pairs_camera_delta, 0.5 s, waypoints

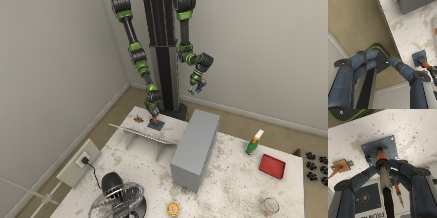R -79 41 1316, 15 68 71, 79 35 -50, 20, tips 0 -19 145, 12 18 146, -12 18 146. L 220 -121 1200, 10 66 75, -82 47 -31, 23, tips 0 20 145, 12 -19 146, -12 -19 146. Base. Camera 1915, -10 -66 -74

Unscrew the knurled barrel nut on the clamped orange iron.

R: position x=-1 y=+0 z=+0 rotation rx=-7.5 ry=-51.9 rz=-53.3 grip=-15 thumb thumb_x=+0 thumb_y=+8 thumb_z=-2 index index_x=+0 index_y=-7 index_z=-2 middle middle_x=+0 middle_y=-8 middle_z=-3 | L: position x=+0 y=+0 z=+0 grip=+1 thumb thumb_x=+0 thumb_y=+1 thumb_z=+0 index index_x=+0 index_y=+0 index_z=+0 middle middle_x=+0 middle_y=+0 middle_z=+0 | base forward=+0 left=+0 turn_left=+0.0
